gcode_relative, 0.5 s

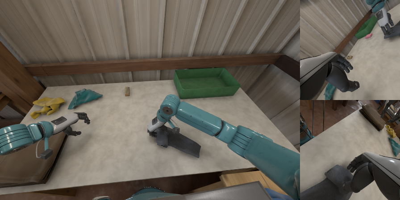R 391 -104 58, -5 -36 -93, 14 92 -37, 43, tips 15 18 124, 21 76 126, 4 76 125. L 435 264 143, 21 -15 -97, -79 56 -26, 41, tips 15 -19 125, 21 -74 125, 4 -74 125. Base. Head -8 48. Camera 123 -11 633, 66 -9 -74, -14 -99 0

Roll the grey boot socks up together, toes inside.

T1 G91 G1 X-0.4 Y2.1 Z-24.7 A-2.9 B0.5 C0.6 S43.7
T2 G91 G1 X0.0 Y0.0 Z0.0 A0.0 B0.0 C0.0 S40.3
